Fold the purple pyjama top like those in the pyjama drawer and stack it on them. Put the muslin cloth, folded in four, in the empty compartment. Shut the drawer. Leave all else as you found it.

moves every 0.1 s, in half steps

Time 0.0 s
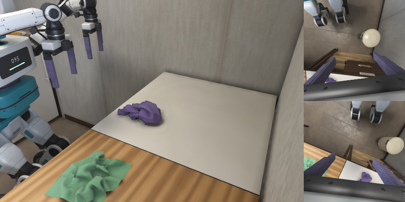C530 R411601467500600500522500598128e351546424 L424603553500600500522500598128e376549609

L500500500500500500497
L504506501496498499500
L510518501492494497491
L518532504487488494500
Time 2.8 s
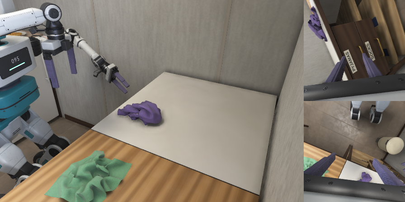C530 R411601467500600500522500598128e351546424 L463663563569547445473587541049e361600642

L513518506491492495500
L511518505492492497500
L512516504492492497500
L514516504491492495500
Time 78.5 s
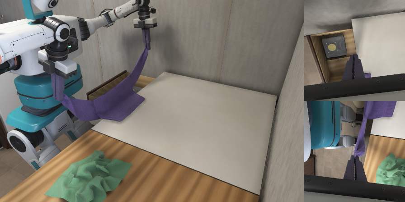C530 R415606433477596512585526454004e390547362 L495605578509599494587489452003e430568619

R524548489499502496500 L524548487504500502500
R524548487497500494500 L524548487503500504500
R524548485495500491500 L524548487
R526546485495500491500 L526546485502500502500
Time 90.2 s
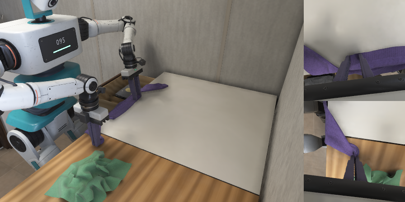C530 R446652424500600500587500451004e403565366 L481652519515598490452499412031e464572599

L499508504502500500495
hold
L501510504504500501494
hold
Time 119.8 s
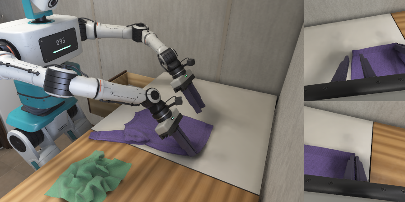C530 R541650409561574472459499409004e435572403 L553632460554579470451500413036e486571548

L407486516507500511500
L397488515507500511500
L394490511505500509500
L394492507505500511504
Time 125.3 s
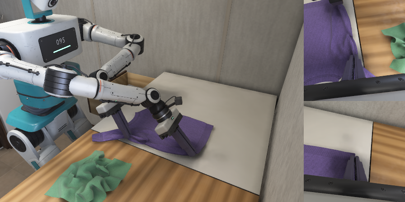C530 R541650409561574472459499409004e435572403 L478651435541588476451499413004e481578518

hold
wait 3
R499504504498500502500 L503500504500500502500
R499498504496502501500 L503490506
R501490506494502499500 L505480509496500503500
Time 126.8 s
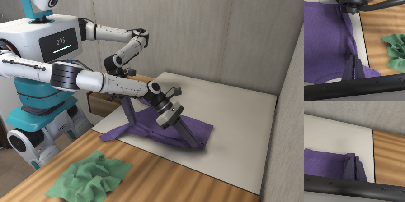C530 R544644415565568464455496411004e438570409 L483641444530585457453474416004e486578543

R510500517497502492500 L513502522480500512500
R508504517497502494500 L513508522480500512500e491512567
R508508515499502494500 L513510522481500510500
R508510515499502492500 L511512522481500510500
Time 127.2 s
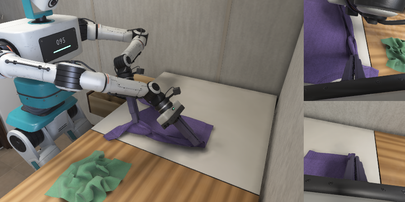C530 R546645419568564463453498412004e439573413 L486643449523580445456458421004e484581558

R508510515499502492500 L510514519480500512500
R508512513499502492500 L510518517482500512500
R508514513497502492500 L510522515483500510500
R507514511497502494500 L508520513485498506500
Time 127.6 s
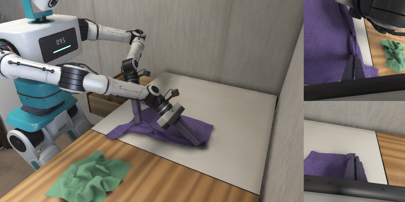C530 R548648422571559460452499412004e439576417 L488647453517574435460445427004e480585570

R503512508499500496500 L505514509489498505500
R501508504500500498500 L501508504496500503500
hold
hold
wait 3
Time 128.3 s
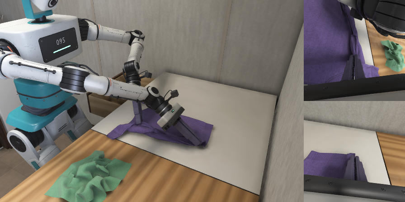C530 R548649423571557460451500413004e440578419 L488648454516572432461442429004e478587573

L498500498
hold
L498502498
hold
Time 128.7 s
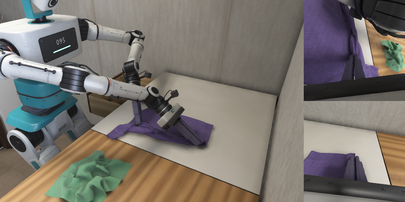C530 R548649423571557460451500413004e440578419 L488648453516572432461442429004e478587573

hold
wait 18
R495498493494494503500
R492492485487488506500
R489484476476482511500
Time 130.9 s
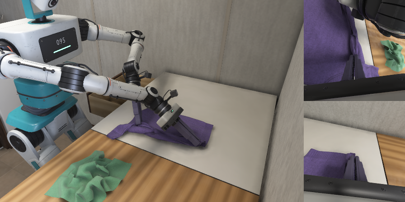C530 R547648421572557460455494411004e439576417 L488649453516572432461442429004e478587573

R485476472470478514500
R485476474468476516500
R489484478468474516500
R490492483466474516500
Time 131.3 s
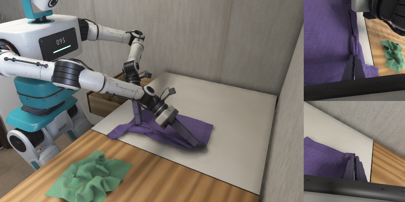C530 R545643416573556460474469409004e438569411 L488649453516572432461442429004e478587573

R492496483466476516500
R494496485468478516500e497490492
R493498489467476518500e497494490
R495498489465476518500e497494494
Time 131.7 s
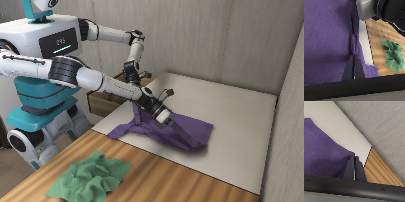C530 R543643413573555460495445417004e438567408 L488648453516572432461442429004e478587573

R497498490466476516500e497498492
R497500494468476516500e499500494
R498498498468476516500e500498498
R502500502465476518500e502508500
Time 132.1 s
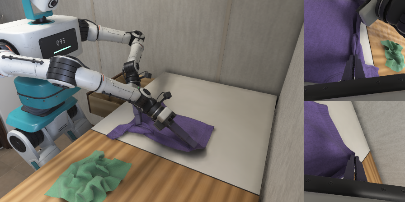C530 R542642412574553460517427434004e437566407 L488649453516572432461442429004e478587573

R504502502466478516500
R503506504466478516500
R505508509466476516500e503508510 Le500500498
R505506511466476516500e505510511
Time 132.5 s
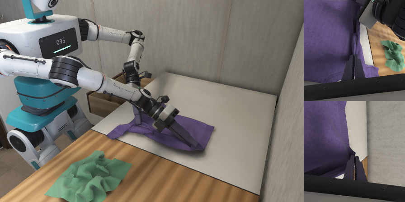C530 R543643413575552459536416460004e438567409 L488649453516572432461442429004e478587573

R505508511466476516500e504510513
R508506513466476516500e506514515
R508508513465478518500e504514517
R510508515465478518500e505514521
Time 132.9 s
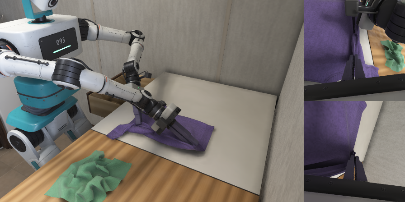C530 R544645416576551458551415489004e439570412 L488649453516572432461442429004e478587573

R512508520467478518500e504518519
R513510524467476518500e505524521
R515508524467476518500e505524523
R512508520472482515500e503522523
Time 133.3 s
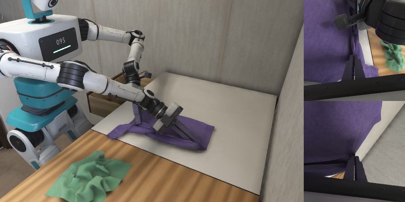C530 R547647420576551459562424519004e440574417 L488648453516572432461442429004e478587573

R508506515481486510500
R505502509489492505500
hold
hold
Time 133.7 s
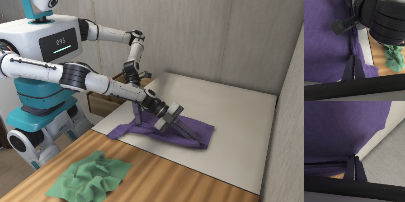C530 R548647423576550458564429530004e440576420 L488649453516572432461442429004e478587573

hold
hold
R502500502 L502498502498500502500
R503500504 L503498506494500503500
R507498509 L503498508491502507500
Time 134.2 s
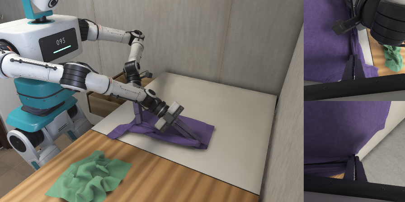C530 R549647423576550458564429530004e440576420 L488648454515570430462439431004e478587574

R507498509 L505496511489502507500
R507498509 L505496509489500507500
R505500507 L503496506491500505500
L501498504
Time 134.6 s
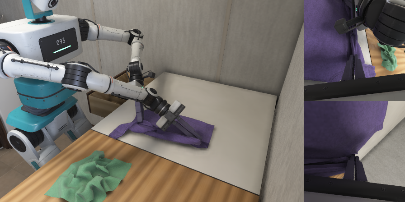C530 R550647425576550458564429530004e440577422 L490647456512566425464433435004e476586579

hold
R500500500
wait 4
L498500502
hold
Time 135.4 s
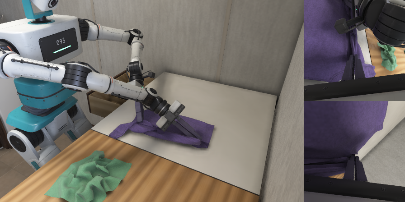C530 R550647425576550459564429530004e440577422 L489647456512566426464433435004e476586579

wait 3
R500500500498500500516 L500500500500500500518
hold
R502500500500500502500
hold
